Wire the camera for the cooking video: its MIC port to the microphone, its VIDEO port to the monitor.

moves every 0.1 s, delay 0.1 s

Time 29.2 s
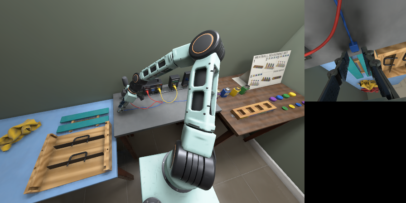C551 R443650357444582487521499402033e545539335

R500511500
R500508500
R500504500
R500502500500499500500
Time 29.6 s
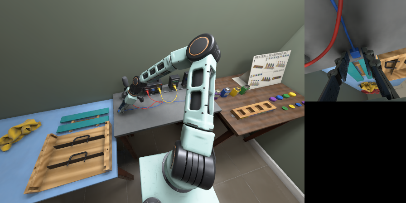C551 R442654357444582487521500402033e543542337

R500502500500499500490
R500502500500500500490
R500502500500500500490
R500502501500500500476
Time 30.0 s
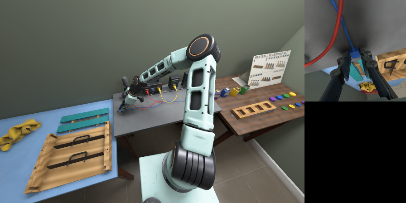C551 R442654357444582487522500402023e544542337

hold
hold
hold
hold
R500494500
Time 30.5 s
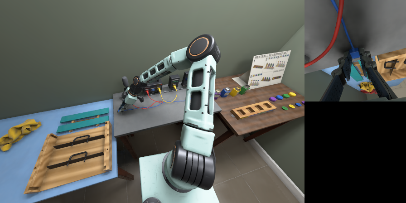C551 R442654357443581487522500403020e544542337

R501485500
R507476498500502500500
R514472497500505500500
R525478495500510499500
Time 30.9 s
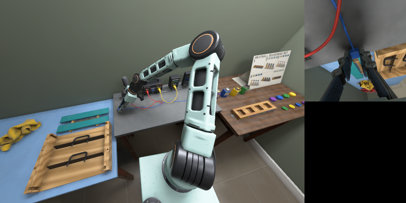C551 R444648356443582488521500402020e546538334

R532487492500514498500
R535492491500516497500
R536494492499517495500
R536496492499516494500
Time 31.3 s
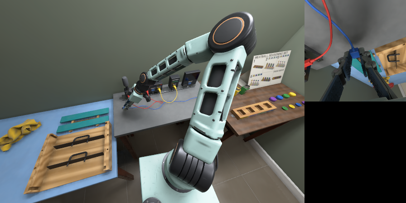C551 R456641353445583500501501400020e552524320

R535496493499516494500
R535495494498517494500
R536495495498518494500
R536495497498517495500
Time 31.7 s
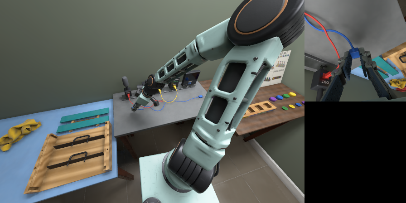C551 R472639350453588512475500403020e551513304

R537494500498517496500
R536494503499517498500
R535495505500517499500
R534495510500517500500
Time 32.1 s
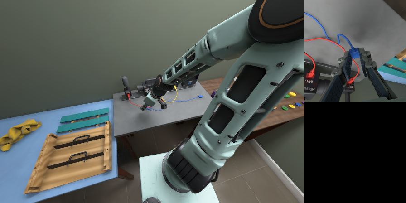C551 R488636350463590521450500413020e549506290

R531495516501517501500
R526496523502518502500
R520497528504517503500
R512498533505517503500
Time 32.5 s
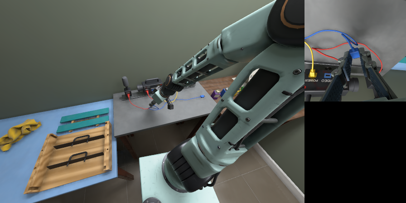C551 R502634356468589532429500430020e549504284

R506499535505518503500
R502500536505518503500
R500502535505517502500
R498508531504517501500
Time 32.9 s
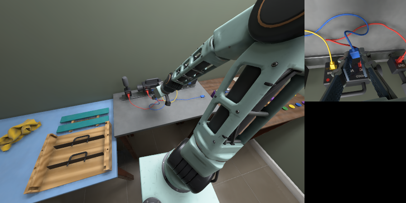C551 R506634372474585546413500451020e546505290

R496515526503516501500e473507528
R497516518502513500500e479508525
R499514509501509499500e485507518
R499508503501505499500
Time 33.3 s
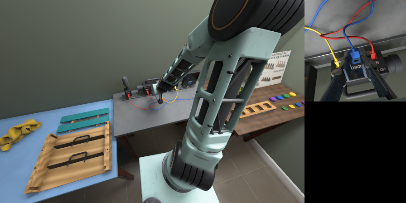C551 R505639383484582554404499472020e536508301

R499503501
hold
hold
R498499505
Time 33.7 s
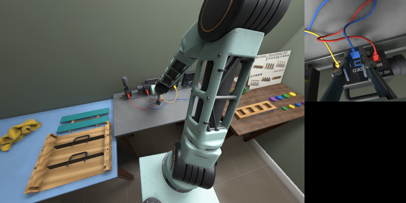C551 R504641384487582556403500476020e534509304

R497497511500501501500
R498497511
R499498507
R499499505
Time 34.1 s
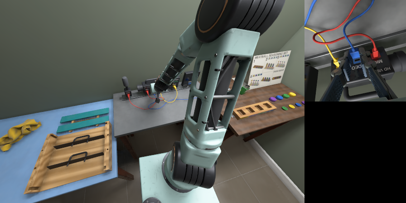C551 R504641387487582556403500477020e533510304

R499500505
R498500505
R498500505
R498500507
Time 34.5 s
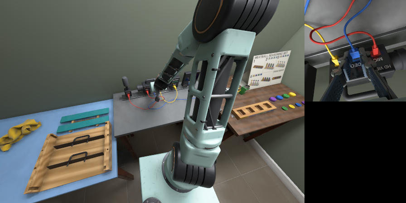C551 R503640390487582556403500477020e531510306

R498500510
R497500513
R496500516
R496500517
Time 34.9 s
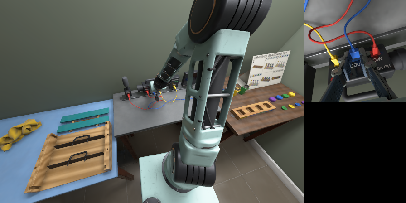C551 R503640391486583554403499477020e529510307

hold
hold
hold
R498499509
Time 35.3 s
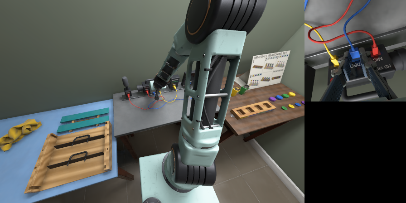C550 R502641392487584553403499477020e528511307

R500499503
R501499499
R502499495
R503500494
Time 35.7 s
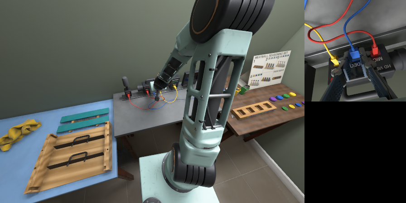C551 R503640390487582556403500477020e531510306

R503500496
hold
hold
hold
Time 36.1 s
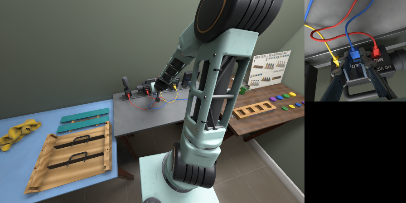C551 R504640389487582556403500477020e533510305

R500500502
R499500504
R498500505
R498500505
R498500506
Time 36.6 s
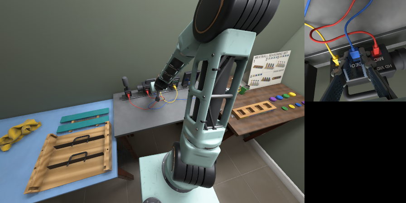C551 R504640390487582556403500477020e532510306

R498500508
R497500512
R497499514
R497499511
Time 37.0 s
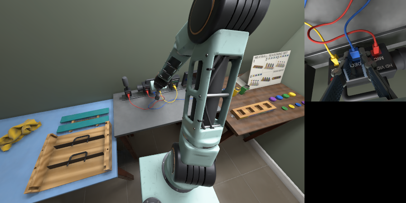C551 R503641392487583554403499477020e529511307

hold
hold
R499499504
R500499501
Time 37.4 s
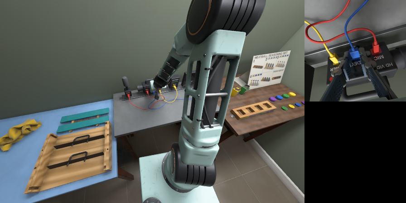C551 R503641393487583554403499477020e529511308

R501498499
R501498498
R501498497
hold
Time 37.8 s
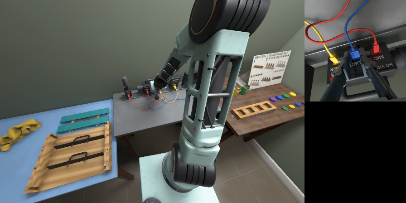C551 R503641392486582555403500477020e531511307

hold
R501498498500500500510
hold
hold
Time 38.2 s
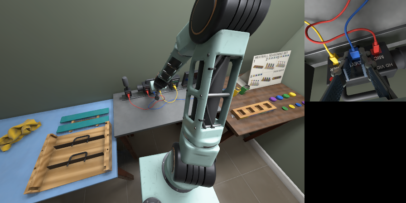C551 R503641392486582555403500477023e531511307

hold
hold
hold
R501494495
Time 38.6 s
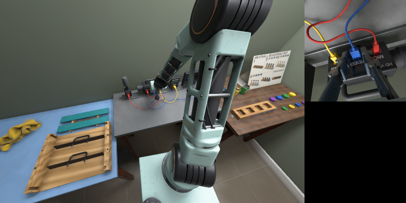C551 R503640392487582556403500477030e531511307

R503487490
R508480485500501500500
R514477483500502500500
R524482486500507500500
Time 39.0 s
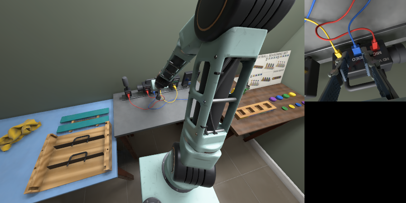C551 R506634387487582556402500478030e530507300

R533490490500512500503
R536496492499516500500
R537498494500518500500
R537498495500518500500
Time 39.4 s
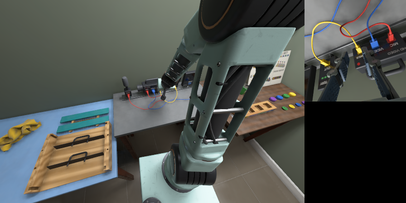C551 R519629383498582557400499497033e527503289

R539500496499518499500
R538501498500518499500
R537502500500519499500
R539504501499519499500e461510513
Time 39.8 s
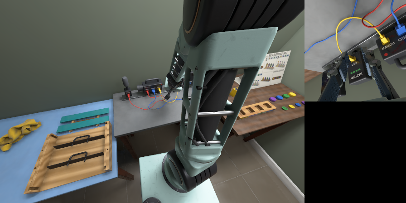C551 R536629381513582556403499524033e520503287

R537503503500518499500e449516517
R537502504500518499500e448522520
R539501506501518499500e451527524
R540502505500519499500e457530528
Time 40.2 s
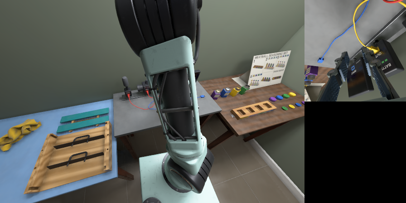C551 R552630382528582549413499550033e501509294

R538502505500518499500e464533530
R538503504500518499500
R538503504500518499500
R537503505500518499500
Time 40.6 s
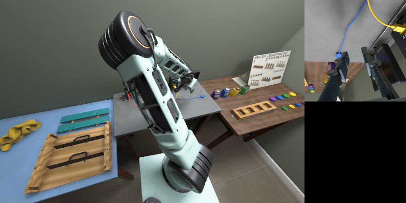C551 R569631384541582540431500572033e486523308

R537504505501518500500
R537508505501518500500
R535512505500518499500e500543534
R529518506500518499500e501547533
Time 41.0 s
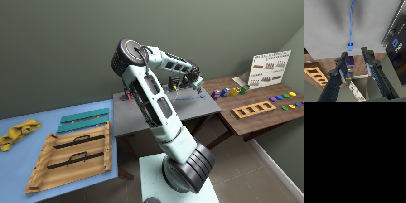C551 R586634386550582527453500588033e482540322

R523524505500517500500e503546529
R514522503501513500500
R507516502501508500500
R502507501501504500500
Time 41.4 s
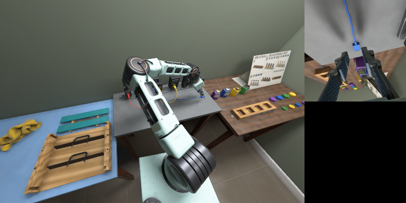C551 R595643388555582514475500597033e483561336

R501502500
hold
hold
R504503502
R509506504
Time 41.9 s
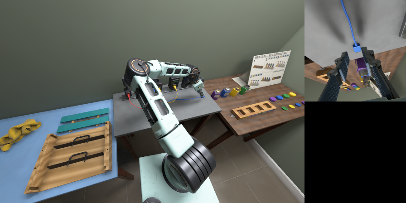C551 R595644388556582514477500597033e483561336

R512508505
R512509505
R512509505499501500500
R512510505
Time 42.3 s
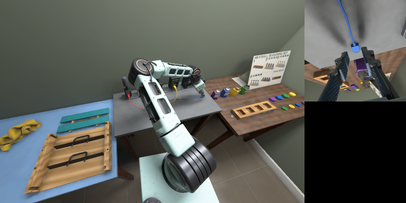C551 R599647390556582514477500597033e488563339

R508511503
R503512501
R501510500e500507502
R500509500
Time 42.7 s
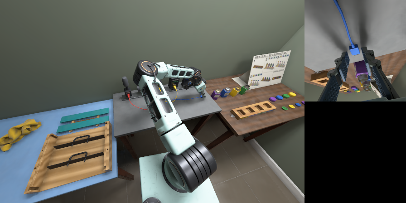C551 R603652392556582512478501597033e492566342

hold
hold
R500502500500500500490
R500502500500500500490
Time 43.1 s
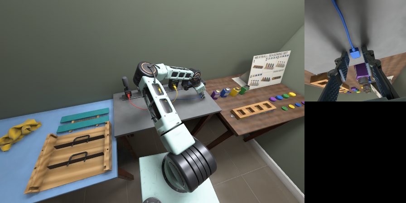C551 R603654392556582513478500597033e491568342

R500502500500500500490
R499502501500500500472
hold
hold
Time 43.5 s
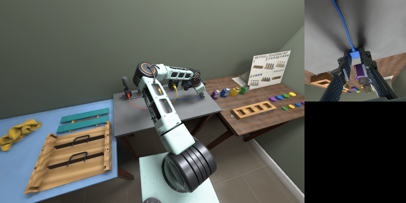C551 R603654392556582512478501597021e491569342

hold
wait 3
R500496500
R500490500500499501500
R500486499500498500500
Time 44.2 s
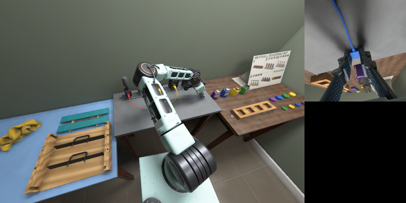C551 R603654392556582512477501597020e491568342

R499485499500496500500
R498484499500490500500
R498485499500486500500
R496486498500484500500e512459487
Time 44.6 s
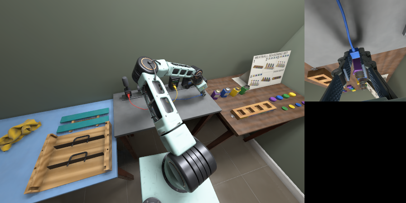C551 R602646391554582519466500594020e493555338

R495487499500483500500e518456484
R493488498500482500500e523455482
R492489498500482501500
R491490499499482501500
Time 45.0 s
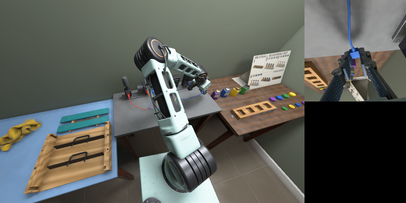C551 R600642391548582531446500584020e499541333

R490491500499482500500
R489493500500482500500
R489493501500482500500
R490493503499481500500
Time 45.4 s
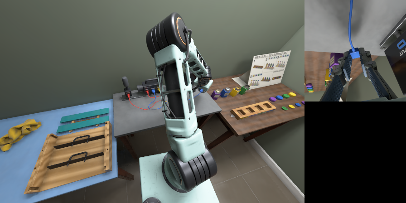C551 R596638391538582543425500567020e511525324

R490495504499481500500
R490496505500482501500
R490496506500482501500
R491497508500482500500
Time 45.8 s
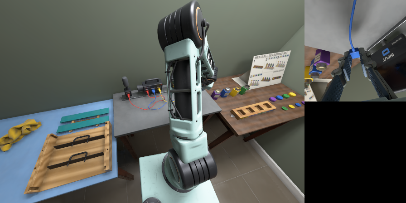C551 R591635392525582551410500543020e518521320

R491499509500483500500
R492501509500483500500
R493502510500482500500
R494505510500482501500
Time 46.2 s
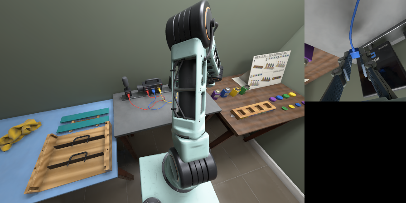C551 R587635396510582556402500518020e522521321

R495507510500482501500e513513513
R497510509501482500500e514515515
R498511509501483500500
R499511508500487500500
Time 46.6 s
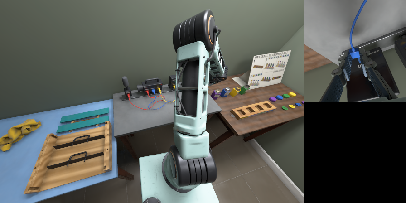C551 R585638400494582556401500490020e529526327

R499510505500492500500
R499506503501496500500
hold
hold
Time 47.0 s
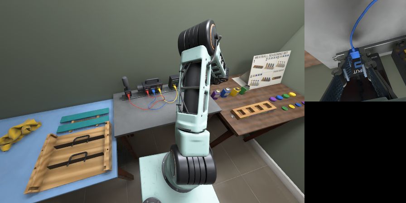C551 R585642403486582555403500476020e533531331

hold
R499499505
R498498510
R497498512499499499500
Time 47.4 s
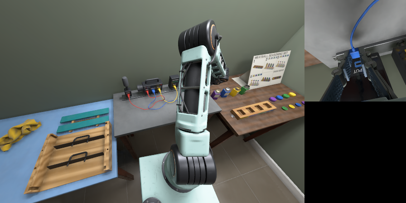C551 R585641404486582556403500476020e533531331

R497498510
R498498508
R499498506501500500500
R499499505
